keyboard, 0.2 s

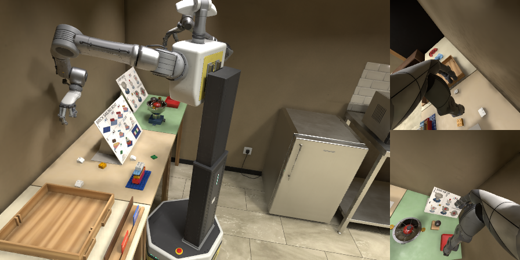R -132 379 1905, 0 100 0, -87 0 49, 104, tips 9 -10 133, 25 112 135, 7 113 135, -11 113 131. L -590 664 1198, 2 100 0, 17 0 99, 68, tips 12 -9 134, 26 -93 135, 7 -93 135, -11 -44 71. Base. Camera 951, 5 48 88, 99 -11 0

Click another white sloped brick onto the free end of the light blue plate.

L> d2 f48 w3 q1 x1
